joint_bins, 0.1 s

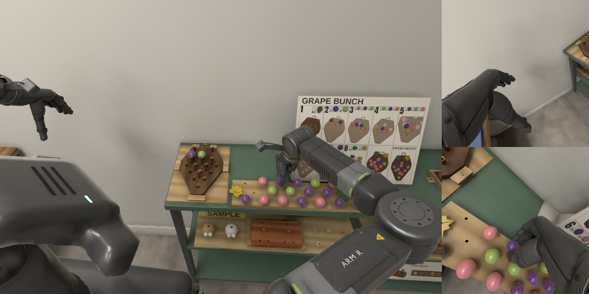R joints 110 59 -112 93 87 -64 32, 521 -335 41, -31 -2 -95, 95 5 -31, 14, tips 15 26 125, 15 68 125, 6 44 74, -10 40 65, -21 39 59. L joints -11 121 37 106 103 -66 36, 466 332 290, 0 0 -100, -100 0 0, 96, tips 15 12 123, 21 -106 124, 4 -106 125, -13 -107 122, -28 -104 102. Torso joints 241. Base. Camera -26 -205 714, 71 10 -70, 11 -99 -2

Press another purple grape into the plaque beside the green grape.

128 128 128 128 128 128 128 0 127 131 128 127 125 128 128 128 128 128 128 127 129 128 127 128 128 128 128 128 128 128 255 128 128 128 128 128 128 128 128 128 128 128 128 128 128 128 128 128 128 128
